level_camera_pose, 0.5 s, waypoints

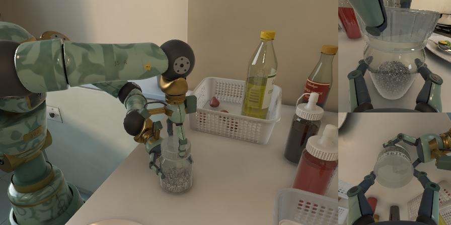R 8 284 385, 0 100 0, -31 0 95, 53, tips 0 -33 96, 0 30 96. L 8 345 382, 58 17 -80, -81 0 -59, 63, tips 0 36 96, 0 -37 97. Camera 392, -1 48 88, 100 2 0
R502571346500600500469500595053t500500500i500500500 L502586345558517420419500441063t500500500i500500500

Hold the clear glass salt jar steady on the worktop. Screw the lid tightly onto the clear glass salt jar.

R502572346500600499573500569038t500539486i500452471 L502586346558517420419500441048t500463490i500554476
